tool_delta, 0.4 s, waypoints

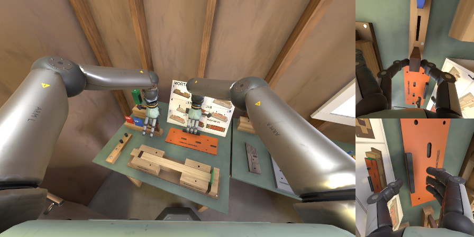R 96 608 474, -7 96 -28, -26 -29 -92, 50, tips 0 -35 144, 23 33 147, 0 33 147, -23 33 147. L -139 571 477, -2 100 -6, 31 6 95, 22, tips 0 21 145, 23 -102 129, 0 -18 147, -23 -101 131. Base. Camera 1523, 0 74 68, 100 0 0

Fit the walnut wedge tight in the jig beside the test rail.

R500500500500500500501t500500500i500501500r500501500 L500500500500500500479t500477490i500505504m500532483r500503503 B500500500
